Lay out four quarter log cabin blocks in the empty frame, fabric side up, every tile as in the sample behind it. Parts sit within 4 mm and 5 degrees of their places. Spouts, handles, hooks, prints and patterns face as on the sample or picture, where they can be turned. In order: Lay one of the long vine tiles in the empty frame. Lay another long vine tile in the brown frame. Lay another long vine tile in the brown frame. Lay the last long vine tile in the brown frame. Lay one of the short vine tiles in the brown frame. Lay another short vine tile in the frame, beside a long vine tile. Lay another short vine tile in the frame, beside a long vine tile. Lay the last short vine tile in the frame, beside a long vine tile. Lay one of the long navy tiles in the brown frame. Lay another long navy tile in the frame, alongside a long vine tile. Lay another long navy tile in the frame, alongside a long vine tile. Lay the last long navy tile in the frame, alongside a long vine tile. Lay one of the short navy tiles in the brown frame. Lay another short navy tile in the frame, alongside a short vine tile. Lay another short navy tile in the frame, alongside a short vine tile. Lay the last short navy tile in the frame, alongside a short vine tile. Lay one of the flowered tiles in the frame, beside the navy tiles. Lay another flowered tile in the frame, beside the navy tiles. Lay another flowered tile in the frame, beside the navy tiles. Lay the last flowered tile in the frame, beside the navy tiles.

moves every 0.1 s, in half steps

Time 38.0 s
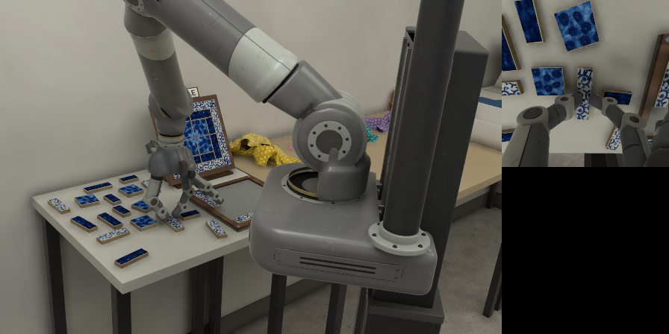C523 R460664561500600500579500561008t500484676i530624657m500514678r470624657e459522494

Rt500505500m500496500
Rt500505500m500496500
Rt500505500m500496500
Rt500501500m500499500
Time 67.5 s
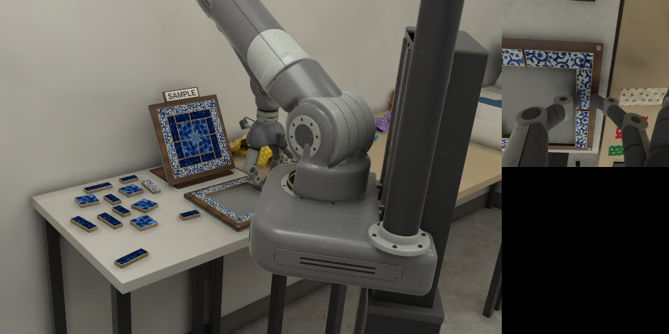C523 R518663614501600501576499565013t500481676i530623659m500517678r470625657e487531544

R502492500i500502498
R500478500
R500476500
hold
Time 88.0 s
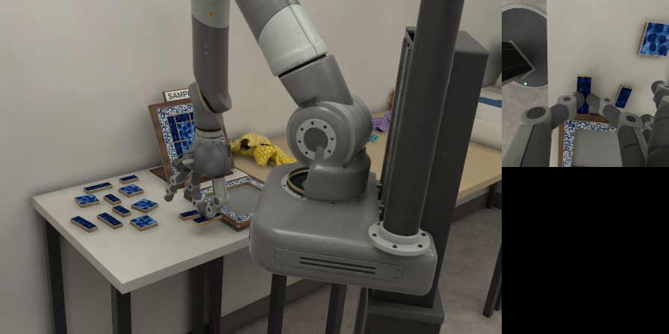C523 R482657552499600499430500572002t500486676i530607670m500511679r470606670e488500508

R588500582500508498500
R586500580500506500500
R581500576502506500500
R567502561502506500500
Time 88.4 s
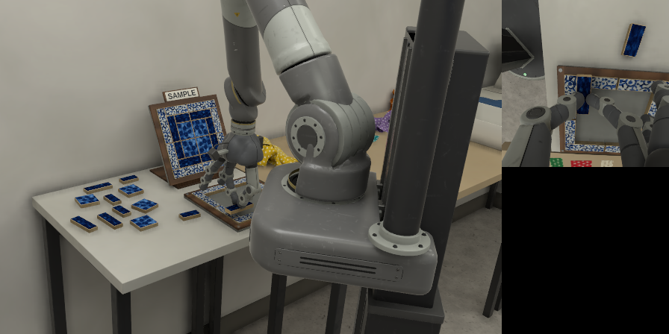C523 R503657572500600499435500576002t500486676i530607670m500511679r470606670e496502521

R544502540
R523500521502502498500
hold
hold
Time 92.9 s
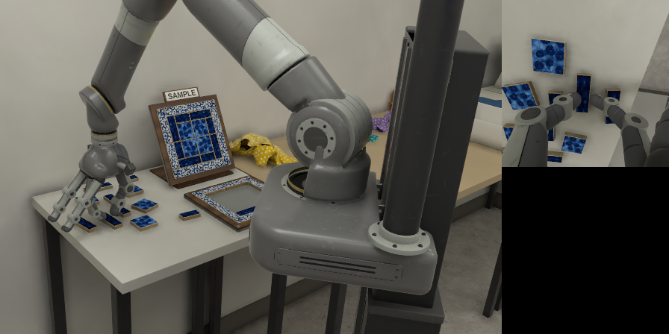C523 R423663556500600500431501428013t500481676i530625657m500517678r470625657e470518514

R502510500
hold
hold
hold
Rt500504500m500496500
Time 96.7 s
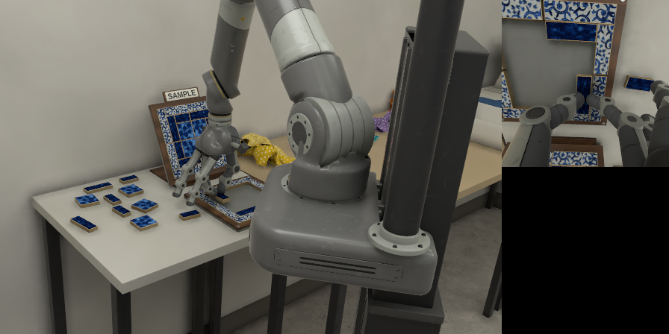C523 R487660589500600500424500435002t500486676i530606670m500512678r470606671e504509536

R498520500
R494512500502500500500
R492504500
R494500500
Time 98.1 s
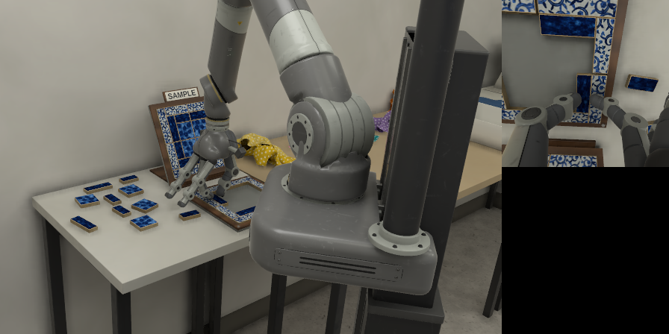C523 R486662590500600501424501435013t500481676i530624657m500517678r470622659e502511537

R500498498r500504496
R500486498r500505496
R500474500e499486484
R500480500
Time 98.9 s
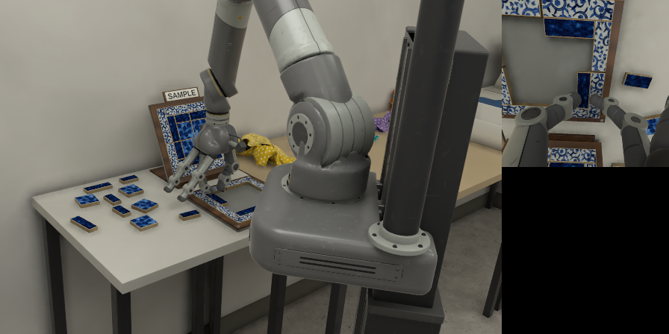C523 R486658590500600500424501435013t500481676i530625657m500517678r470625656e502509535

R498474500t500487500m500513500
R486472501t500479500m500521500
R466474503502500502500t500480500m500520500
R434480511504500504500
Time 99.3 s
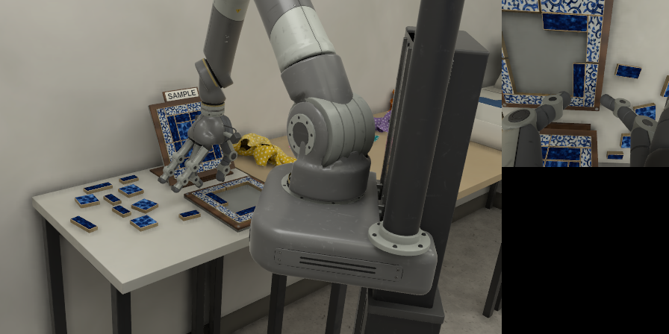C523 R480652590499600502424500435052t500462676i530625657m500537678r470625656e502506531

R407488514504500506500
R393496515506500506500m500502500
R389498515508500506500
R388500513508500506500
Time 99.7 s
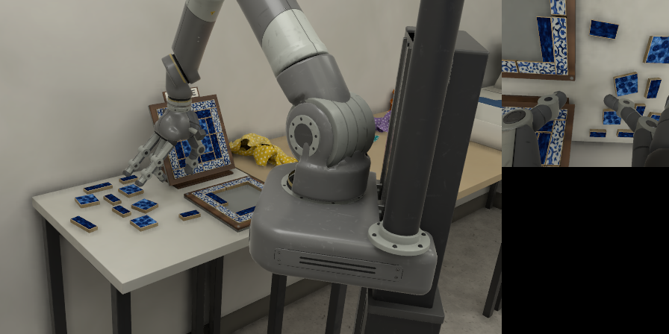C523 R456651594495600506424500435060t500457676i530625657m500541678r470625656e494510530

R388500513506500506500e448530490
R389500515506500508500e450532492
R389500515508500508500
R391500515508500508500
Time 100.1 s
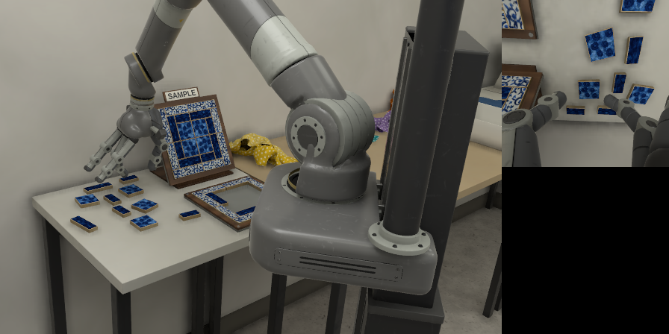C523 R431651597491599511423500436060t500457676i530625657m500541678r470625656e482517528

R391504515508500508500
R397528515508500506500
R407552514506500506500
R430554511504500506500
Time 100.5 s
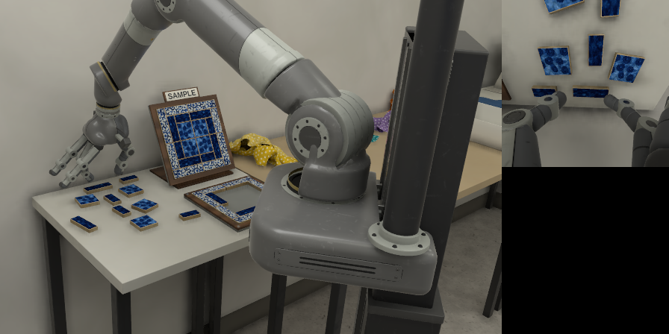C523 R408659600487598515423500436060t500457676i530625657m500541678r470625656e471531529

R458542506504500506500
R484528503
R498520502
R502510502
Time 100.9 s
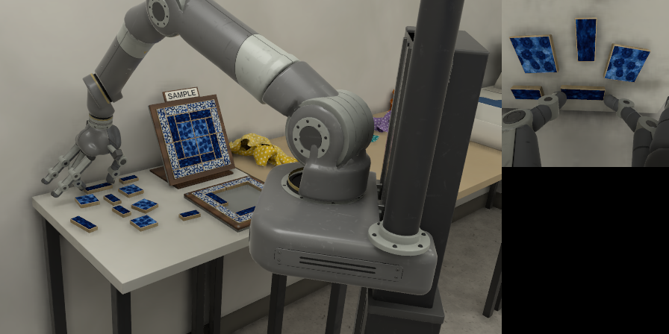C523 R405664601486598517423500436060t500457676i530625657m500541678r470625656e467537530

hold
hold
hold
Rt500504500m500496500
Rt500505500m500495500
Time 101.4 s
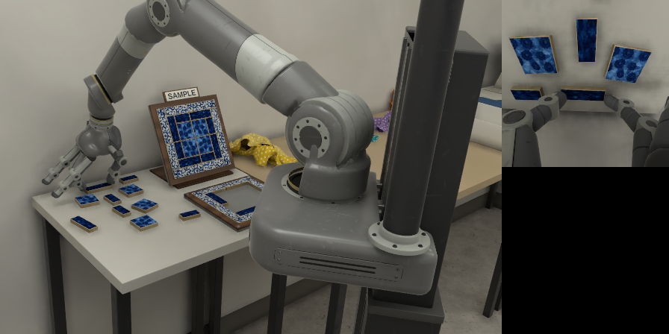C523 R405664601485597517423500436059t500458676i530625657m500540678r470625656e467537530

hold
Rt500505500m500495500
Rt500505500m500495500
Rt500505500m500495500
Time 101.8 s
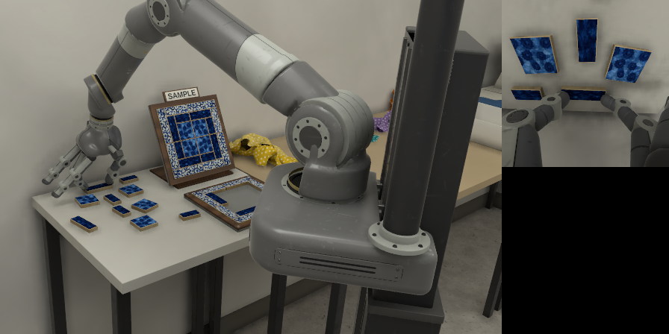C523 R405664601485597517423500436049t500463676i530625657m500535678r470625656e467537530

Rt500501500m500499500
Rt500503499i500498502m500496499r500497503
R500500500i500496504r500495505
R500488500i500495504r500494505
R502476500i500495504
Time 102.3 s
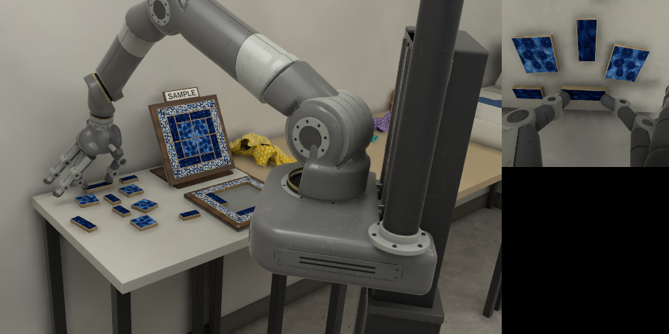C523 R405663601485597517423500436049t500463676i530620661m500535678r470620661e468537530

R516470497500506500500r500497503
R536472492500512500500i500495504r500496503
R569480485500522500500
R601488478500534498500e519442467
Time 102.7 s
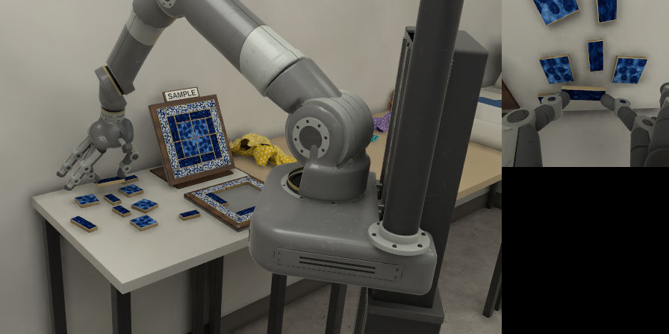C523 R417658598488597519415500447049t500463676i530616664m500535678r470616664e471528527

R619492477500540498500i500497502r500497502e520444465
R621496477500540500500e523450471
R623500479500542498500
R623502481498542498500
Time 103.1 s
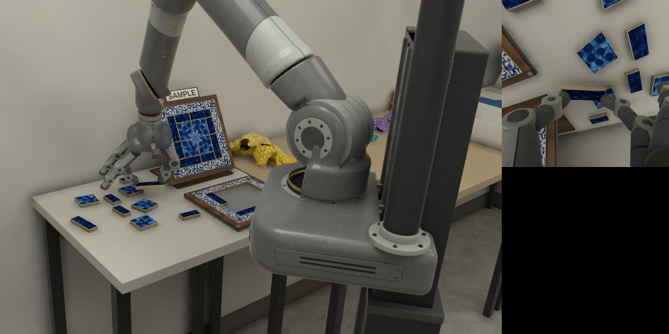C523 R444657593494597522403500477049t500463676i530613666m500535678r470614666e476516520

R621502485498544498500
R622500489500546498500
R622500491500546498500
R624500495498546498500
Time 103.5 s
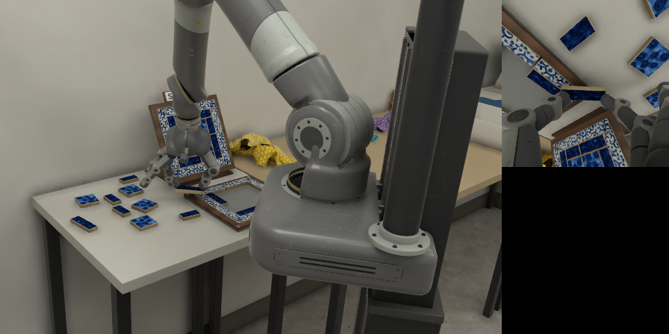C523 R472657591502597522401499512049t500463676i530613666m500535678r470614666e482510519

R626500502498550498500
R622500507500552498500
R621500511500552498500e511502516
R621500515500552498500e511508524
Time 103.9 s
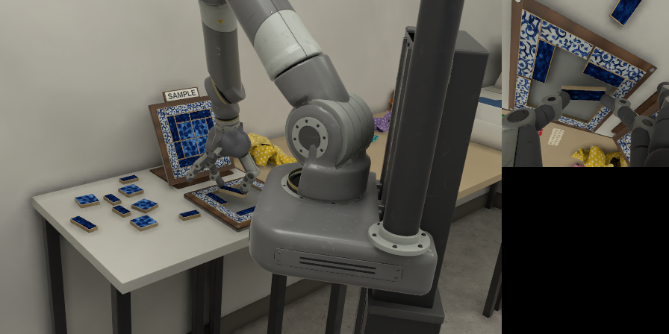C523 R500657593511597519413500550049t500463676i530613666m500535678r470614666e487508522

R617500519498552498500e511512530
R605502517498548500500e511516532
R577502515500534498500e507514524
R544500510502520498500e503508514
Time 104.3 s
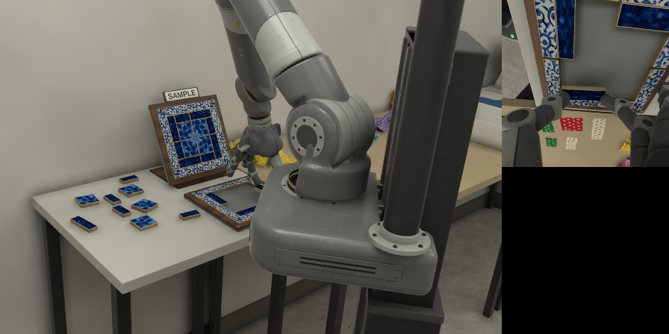C523 R520657596516598514433500575049t500463676i530613666m500535678r470613666e491511529

R520500505502510500500
hold
R500500500500500498500
hold
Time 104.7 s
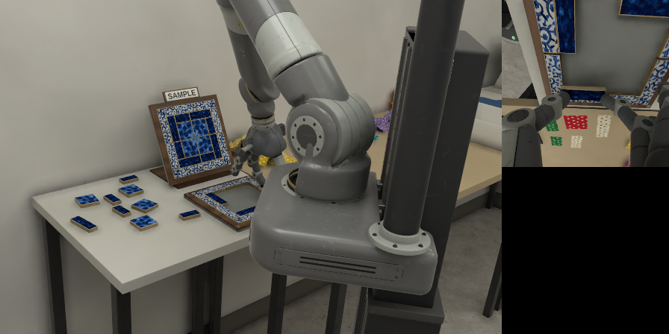C523 R522657596517597514436500577049t500463676i530613666m500535678r470613666e491511530

hold
R496508500
R496518500
R496522500
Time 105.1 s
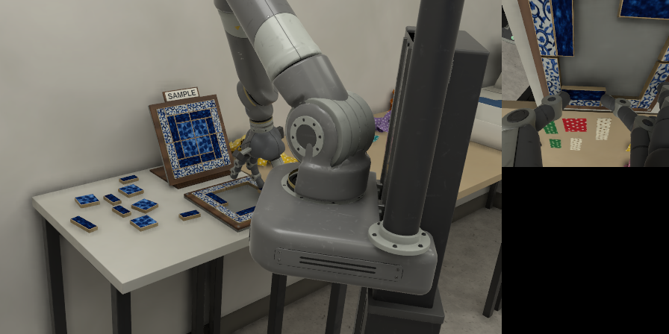C523 R521660596518597514436500576049t500463676i530613666m500535678r470613666e490513531

R500520500
R506512498
R510504498
hold
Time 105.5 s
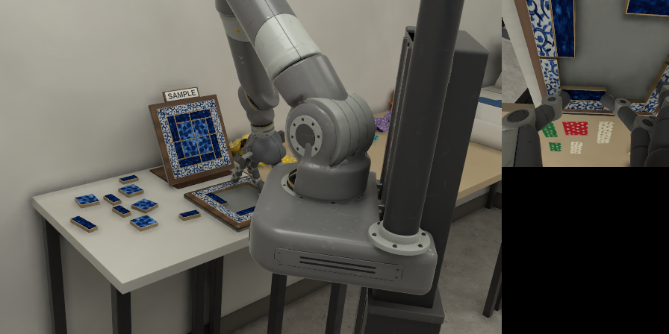C523 R522662596517597514436500576049t500463676i530613666m500536678r470613666e491514533

R502498500
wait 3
Rt500500499i500503498m500498499r500502498
Rt500497500i500508494m500502500r500508494
Rt500494500i500511491m500505500r500511491
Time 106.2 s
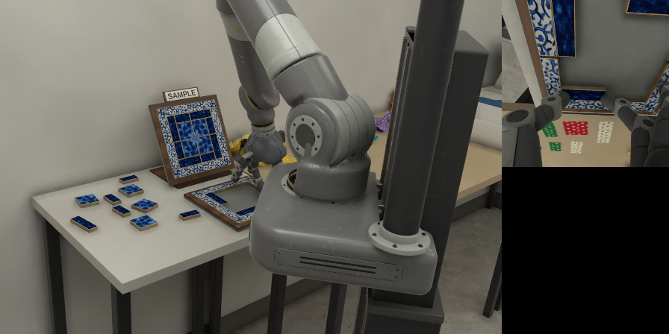C523 R523662596517597514436500576050t500463675i530616664m500535678r470615664e491514533

hold
Rm500504500
hold
hold
R500498500
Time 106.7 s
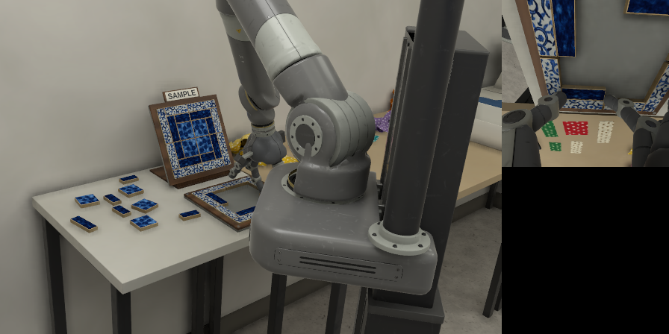C523 R523662596517597514436500576060t500458676i530624657m500540678r470624657e491514533

R500486500
R500474500
R500482500
R500494500
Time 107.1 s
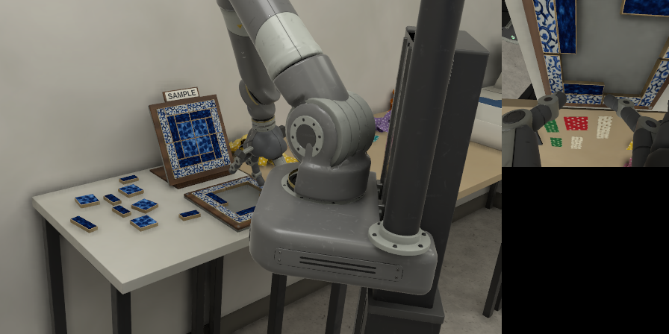C523 R523658596517597515435500576060t500458676i530624657m500541678r470624657e491512531

hold
hold
R500486500t500504500m500496500
R498474498t500512500m500488500
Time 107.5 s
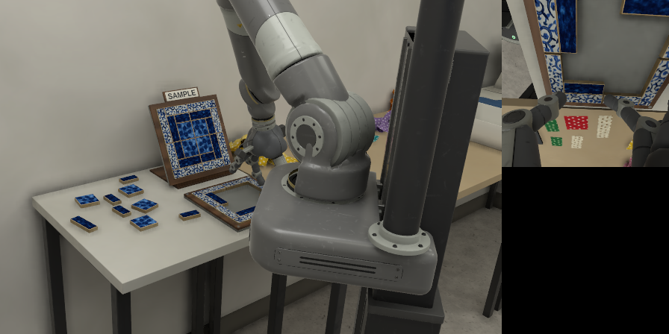C523 R523657596517597514435500576059t500458676i530624657m500540678r470624657e491511530

R484472493500506500500m500488500
R463474486498514502500t500512500m500488500
R429480473498524504500t500512500m500488500
R400488462496534504500t500512500m500488500
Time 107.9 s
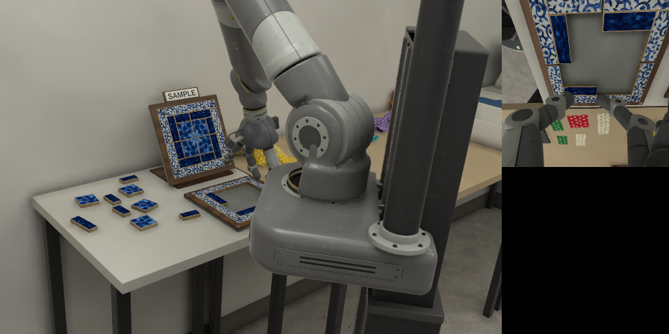C523 R517652594517598513442500581035t500469676i530624657m500528678r470624657e486509522

R386496455496540504500t500502500m500497499e425526437
R382500453496542506500t500508498i500496504m500488496r500496504e429528437
R382500453496542506500t500502500i500501500m500499500r500501500e441526443
R382500455498542506500t500508498i500497503m500489497r500497503
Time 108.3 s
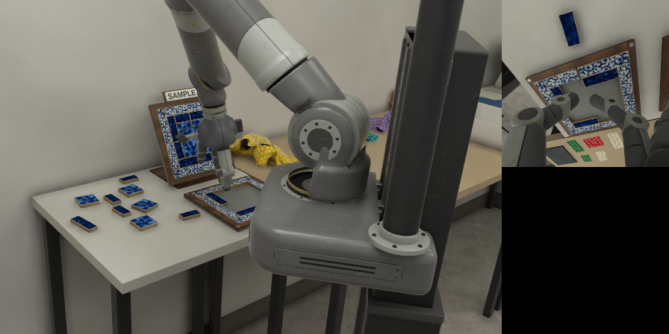C523 R488651582515599504474500596014t500479675i530623658m500516676r470623658e470515508

R382502455498542508500t500501501i500501499m500501502r500501499
R382500453498542508500t500503499m500495499
R382500453498542508500t500509497i500498502m500488495r500499501
R382500453500542508500t500500501i500503497m500503501r500504496
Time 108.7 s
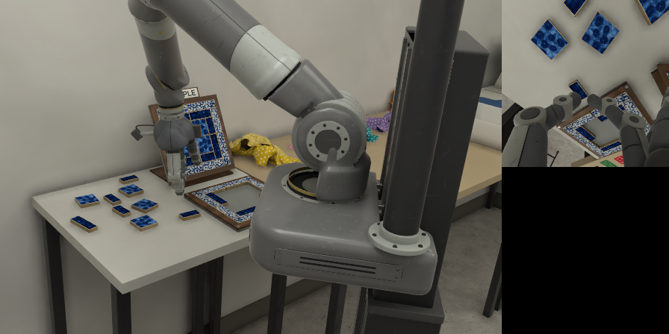C523 R461651572511599499506500600005t500483674i530622659m500511676r470621660e461520496

R382502453500542508500i500503497r500504496
R384500453500540508500r500504496e468534447
R382500453502542508500i500504496r500504496
R382506453502542508500r500505496
